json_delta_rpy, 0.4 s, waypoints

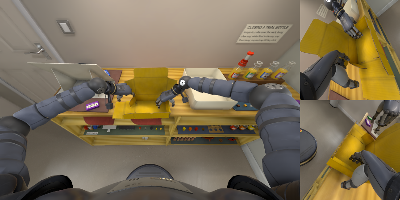R 536 -109 873, 0 -10 -100, -1 100 -10, 81, tips 15 -2 124, 21 95 126, 4 95 125, -13 96 122, -27 95 107. L 546 149 953, 29 9 -95, -39 92 -3, 53, tips 15 0 125, 15 -93 126, 7 -43 74, -10 -40 66, -22 -39 59. Base. Head 0 52. Camera 126 0 1461, 62 0 -78, 0 -100 0

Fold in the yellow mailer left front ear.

{"right": {"position": {"x": -1.4, "y": 4.0, "z": -2.2}, "rotation": {"roll": 0.3, "pitch": 0.0, "yaw": 0.0}, "thumb": {"thumb_x": 0.1, "thumb_y": -0.8, "thumb_z": 0.7}, "index": {"index_x": -0.1, "index_y": 0.2, "index_z": 0.0}, "middle": {"middle_x": 0.1, "middle_y": 0.2, "middle_z": 0.0}, "ring": {"ring_x": -0.1, "ring_y": 0.2, "ring_z": 0.0}, "little": {"little_x": -0.6, "little_y": 0.6, "little_z": -0.6}}, "left": {"position": {"x": 15.1, "y": -32.0, "z": -7.8}, "rotation": {"roll": 2.0, "pitch": -7.0, "yaw": -23.7}, "thumb": {"thumb_x": -0.1, "thumb_y": -0.7, "thumb_z": -0.3}, "index": {"index_x": 0.0, "index_y": 0.6, "index_z": -0.2}, "middle": {"middle_x": 0.0, "middle_y": -0.8, "middle_z": -0.8}, "ring": {"ring_x": 0.0, "ring_y": 0.0, "ring_z": -0.3}, "little": {"little_x": 0.2, "little_y": 0.0, "little_z": -0.3}}, "head": {"pan": 0.1, "tilt": 0.0}}
